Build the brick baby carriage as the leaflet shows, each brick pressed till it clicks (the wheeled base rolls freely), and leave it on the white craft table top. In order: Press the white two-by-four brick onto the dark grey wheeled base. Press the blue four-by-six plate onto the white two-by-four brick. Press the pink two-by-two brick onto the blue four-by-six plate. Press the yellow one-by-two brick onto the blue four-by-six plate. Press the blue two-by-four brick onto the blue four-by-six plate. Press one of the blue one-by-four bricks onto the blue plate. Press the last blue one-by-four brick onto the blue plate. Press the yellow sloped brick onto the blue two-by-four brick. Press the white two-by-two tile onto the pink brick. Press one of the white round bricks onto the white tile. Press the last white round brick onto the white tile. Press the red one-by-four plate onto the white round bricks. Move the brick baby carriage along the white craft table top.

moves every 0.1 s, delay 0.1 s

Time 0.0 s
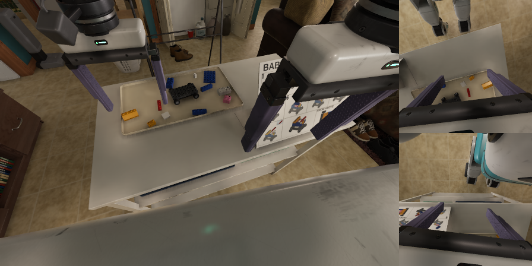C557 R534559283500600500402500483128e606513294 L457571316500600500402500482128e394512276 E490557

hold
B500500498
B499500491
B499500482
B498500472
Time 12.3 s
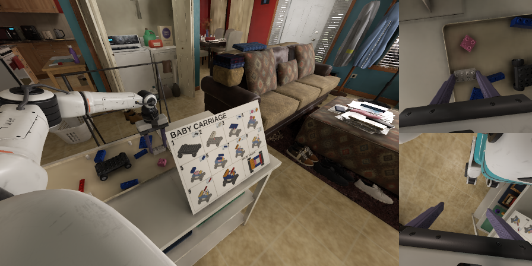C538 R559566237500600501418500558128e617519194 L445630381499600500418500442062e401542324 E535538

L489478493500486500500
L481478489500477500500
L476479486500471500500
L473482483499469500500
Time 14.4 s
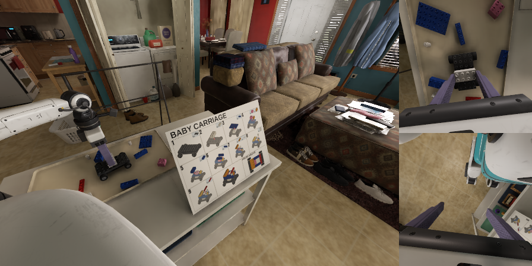C538 R559566237500600501418500558128e617519194 L401619354500600500564500423062e371546286 E535538

L499505501e500504499
L499504501
L500504500
L500504500
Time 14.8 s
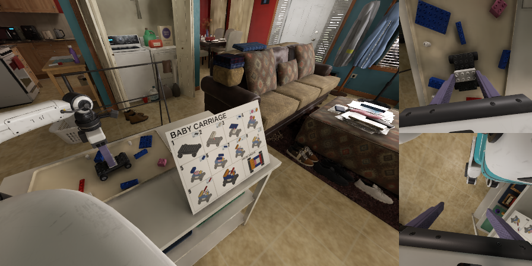C538 R559566237500600501418500558128e617519194 L400621355500600500564500423062e372547286 E535538

hold
hold
L500510500
L500515500
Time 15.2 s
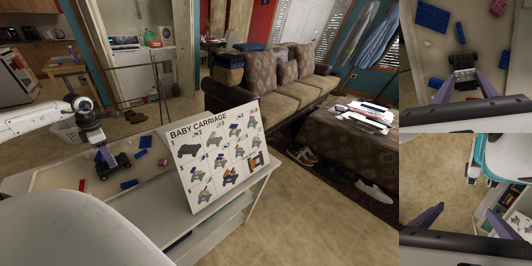C538 R559566237500600501418500558128e617519194 L400621355500600500564500423062e371547286 E535538

L498516498
L497513498
L497507498
L497502498
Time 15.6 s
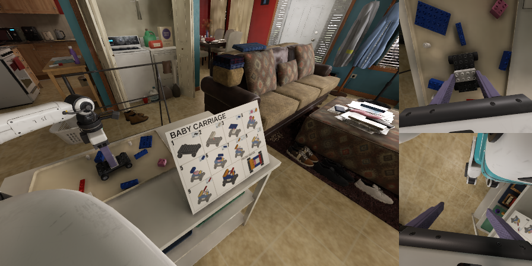C538 R559566237500600501418499558128e617519195 L401622356500600500564500423062e371547287 E535538

L498500498
L499500499
hold
hold
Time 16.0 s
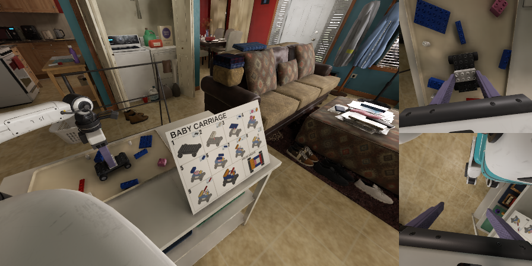C538 R559566237500600501418500558128e617519194 L400622355500600500564500423062e371547286 E535538

L500500500500500500515
hold
hold
hold
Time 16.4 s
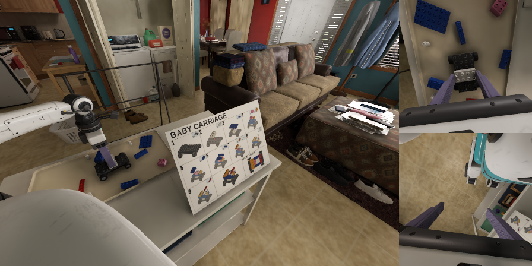C538 R559566237500600501418500558128e617519194 L400622355500600500564500423062e371547286 E535538

hold
hold
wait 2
L501490501500498500500
L502481504500495500500
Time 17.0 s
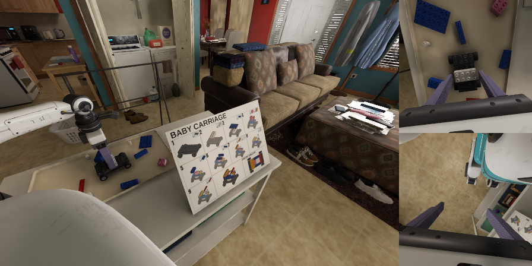C538 R559566237500600501418500558128e617519194 L400622355500600500564500423077e371547286 E535538

L508482515500487500500
L514488527500479500500
L519496536500474500500
L522503541500472500500
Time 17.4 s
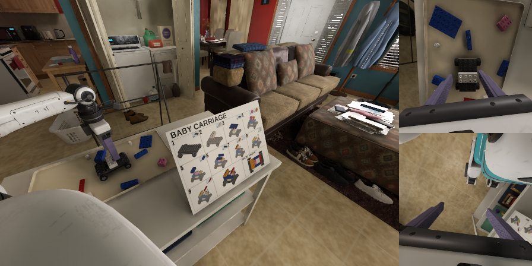C538 R559566237500600501418500558128e617519194 L404615361500600500577500436077e374545292 E535538

L522507543500471500500
L522509543501471500500
L522511542501471500500
Re500500500 L521511541501472500500e537494536
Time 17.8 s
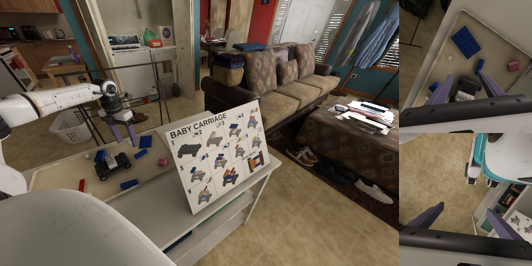C538 R559566237500600501418500558128e617519194 L414618381500600499598499480077e390541314 E535538

L519510536501476501500
L515508530502480501500
L510508520501486500500
L506506513501492500500
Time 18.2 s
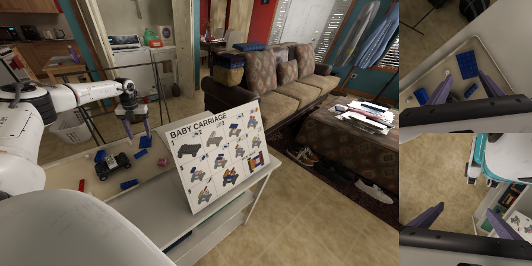C538 R559566237500600501418500558128e617519194 L422622396500600500599500515077e404540325 E535538

L503504507501497500500
hold
hold
hold
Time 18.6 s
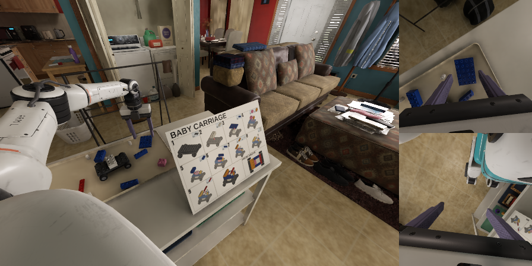C538 R559566237500600501418500558128e617519194 L423624398500600500598500519077e406541327 E535538

hold
hold
L500509500500499500500
L500518500
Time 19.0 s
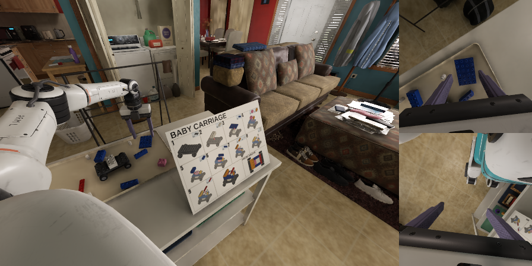C538 R559566237500600501418500558128e617519194 L423624398500600500598500519077e406541327 E535538

L500521500
L500518500
L500513500
L500509500
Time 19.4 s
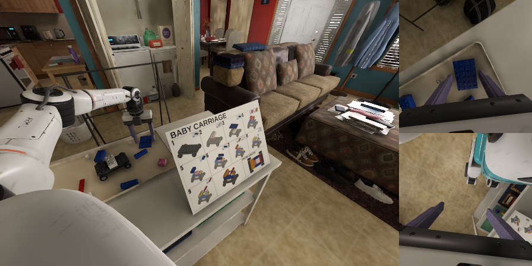C538 R559566237500600501418500558128e617519194 L423632398500600500598500520077e407544327 E535538

hold
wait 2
L500501500
L500499500
hold
